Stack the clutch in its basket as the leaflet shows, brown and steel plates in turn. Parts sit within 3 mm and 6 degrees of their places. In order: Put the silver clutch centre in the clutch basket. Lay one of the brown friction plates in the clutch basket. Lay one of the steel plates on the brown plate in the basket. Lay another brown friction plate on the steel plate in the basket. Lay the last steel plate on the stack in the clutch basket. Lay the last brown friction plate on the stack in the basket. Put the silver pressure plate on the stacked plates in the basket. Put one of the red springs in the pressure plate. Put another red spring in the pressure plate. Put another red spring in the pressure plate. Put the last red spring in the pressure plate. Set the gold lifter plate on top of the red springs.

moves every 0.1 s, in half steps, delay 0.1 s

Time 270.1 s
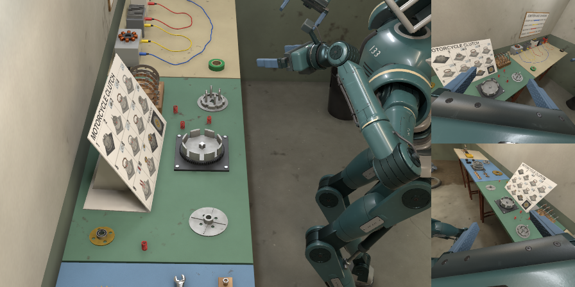C538 R573720696448542426416461536110e667714770 L546697602428537559566508575110e611708507

hold
B504502504
B515506514
B529512527
B542517539
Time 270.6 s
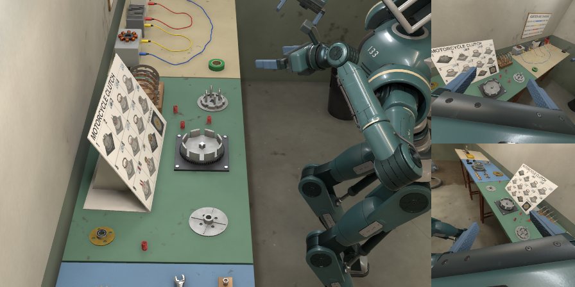C538 R568720693450542424415460534110e662714769 L544696598426537557563508577110e610708505

B549521546
B551522548
B549521546
B542518540
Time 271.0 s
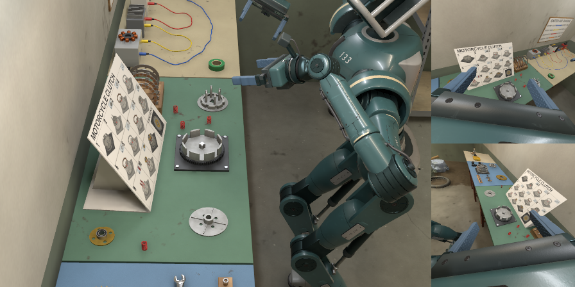C538 R534720673463543418410461520110e613714763 L524697576419537545551508586110e606708494

B532514531
B518508517
hold
hold
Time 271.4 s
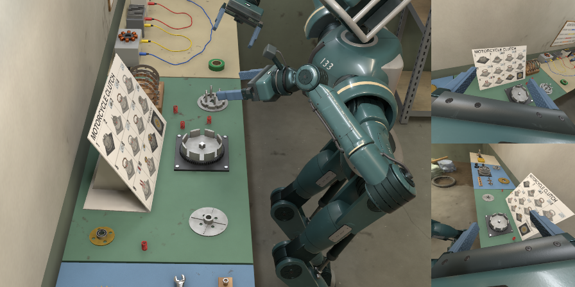C538 R521720663468543415409461515110e595714758 L518697565416538540546508589110e604709489

hold
hold
hold
hold
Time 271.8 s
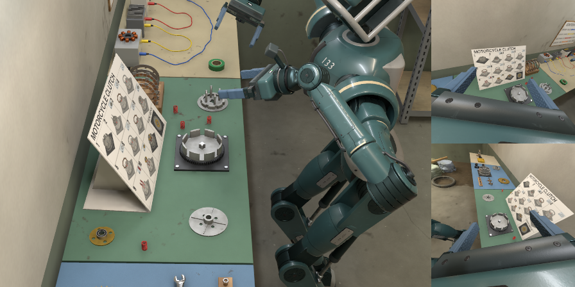C538 R522720664468542415409461515110e596714758 L519697566416537540546508589110e605708489

hold
R497514507501502496460
R492534516503506493460
R486560529508512486460
R483580538510516480463
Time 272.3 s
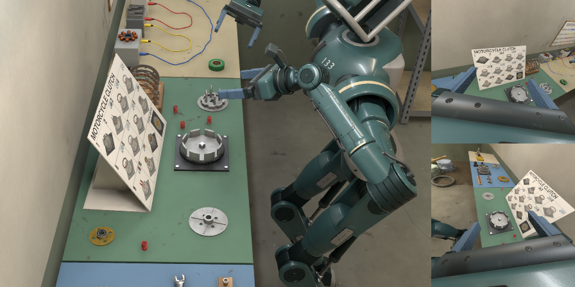C538 R521725667467545417408464517094e598712758 L519697566416537540546508589110e604708489

R481594544511518478500
R481600548511518477500
R480602550512518475500
R480602550512518475500
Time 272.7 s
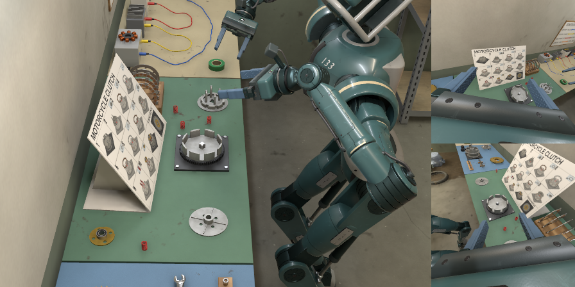C538 R517746676465557426406478527062e599712758 L519697566416537540546508589110e604708489

R480600550513520477500
R480600550513520477500
R481598548511518477500
R483590543511516478500
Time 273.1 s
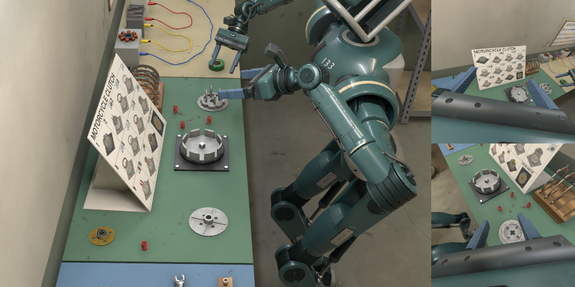C538 R513765686466568435408490538062e596715758 L519697566416537540546508589110e604708489

R489566532508512484500
R494540521506508490500
R496518509
R499506502
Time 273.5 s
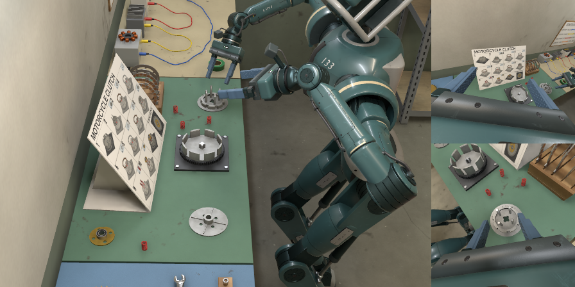C538 R510780693470576442411500546062e592722758 L519697566416537540546508589110e604708489

R500500500
hold
hold
hold
R499508497
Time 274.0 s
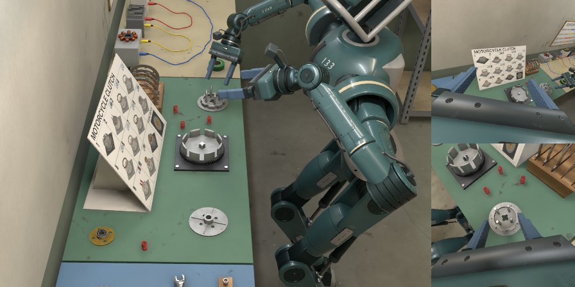C538 R510781693470576443411500546062e592722758 L519697566416537540546508589110e604708489

R496516494
R495528491499502497500
R494536489
R494540489
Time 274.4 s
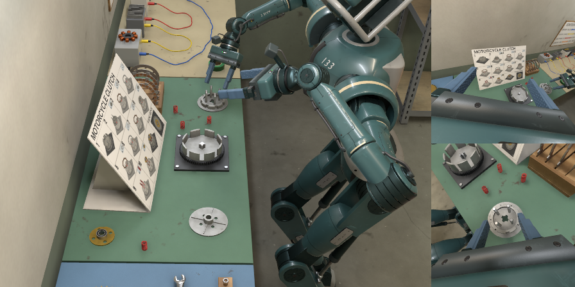C538 R509786691470576443412501547062e590726757 L519697566416537540546508589110e604708489

R495538490500500500491
R497528492
R497516497
R498506499
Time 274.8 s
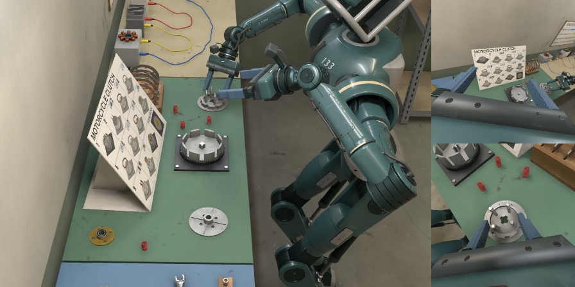C538 R508792690471576443412501547062e588730756 L519697566416537540546508589110e604708489

R500502500
hold
R500500500500498500477
hold
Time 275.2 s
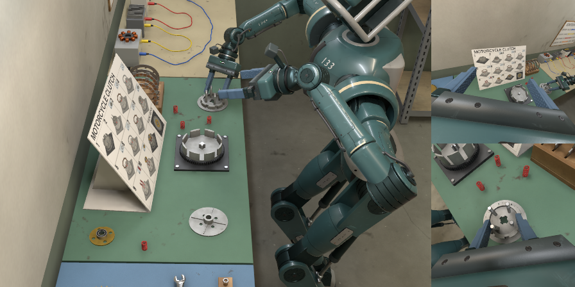C538 R508793690471576443411501546044e588731756 L519697566416537540546508589110e604708489

hold
hold
R501494498
R500484496500502500500
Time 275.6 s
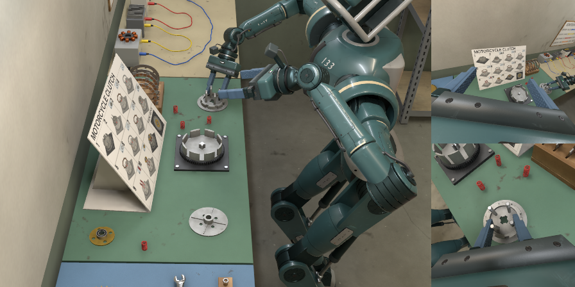C538 R508793690471576442411501546041e588731756 L519697566416537540546508589110e604708489

R497470481497504501500
R494458461497504503500
R494456440497506503500
R491458419495510502500
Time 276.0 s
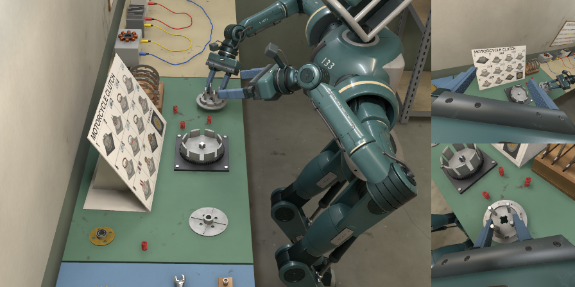C538 R507786684468575442413500548041e587731756 L519697566416537540546508589110e604708489

R490464406493512502500
R489468401495512502500e444546472
R492474400497512501500e435548464
R493476398498510499500
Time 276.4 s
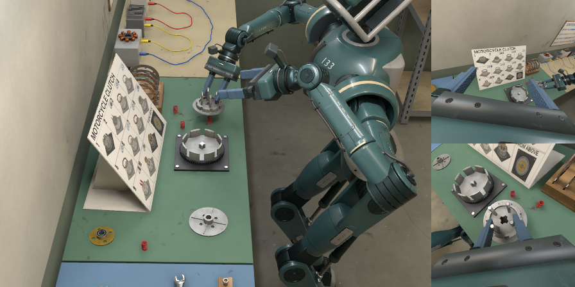C538 R505779664463573443417501556041e578739752 L519697566416538540546508589110e604708489

R490482399498510499500
R489486401501512498500
R492490400503512499500
R492496400504510500500
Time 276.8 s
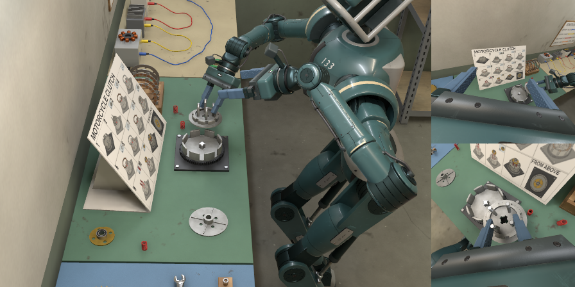C538 R503775642459574447422501563041e561751739 L519697566416537540546508589110e605708489

R493502407503508499500
R495508421501508498500
R497512443501506498500
R498510467501504498500
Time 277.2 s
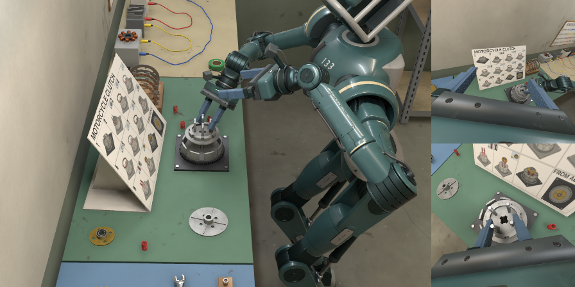C538 R501776623456576451426501568041e547759720 L519697566416538540546508589110e605708489

R500508485
hold
hold
hold
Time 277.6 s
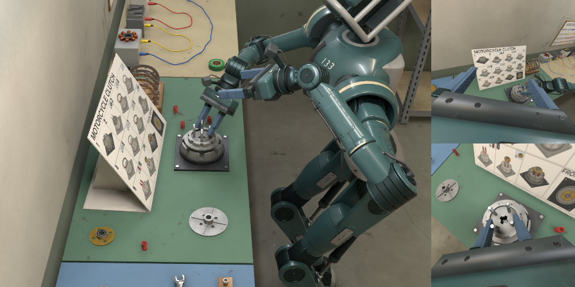C538 R501778620456576452427501569041e545760715 L519697566416537540546508589110e605708489

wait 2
R501502503
R503506503502500501500
R503508503
R502508501
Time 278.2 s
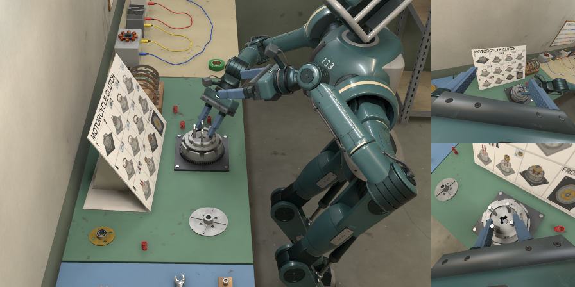C538 R502779620456577453427501569041e546760715 L519697566416537540546508589110e605708489

R500510500
R500512500
R500512500
R500510500
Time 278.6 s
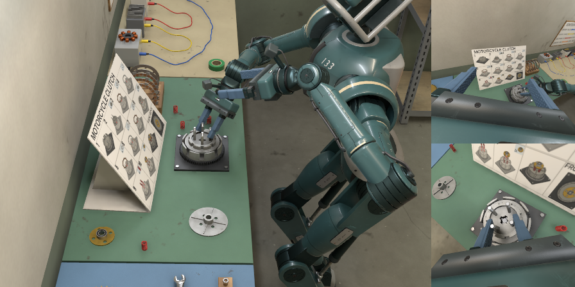C538 R502781620456577453427501569041e547761715 L519697566416537540546508589110e605708489

R500510500
R502510501
R501510503
R500510500
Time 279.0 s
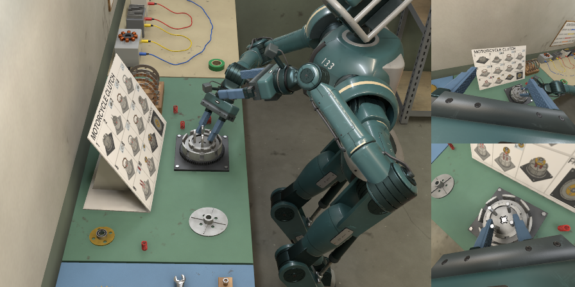C538 R502784620456576453427500569041e548762715 L519697566416537540546508589110e605708489

R500510500
R500510500
R502510501
hold
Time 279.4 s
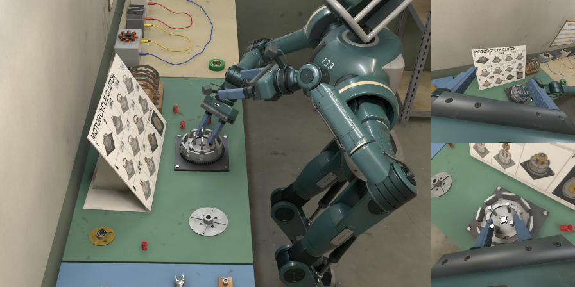C538 R502786620456576453427501569041e549763716 L519697566416537540546508589110e605708489

hold
R500500500500500500500
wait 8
R500500500500500500510
hold
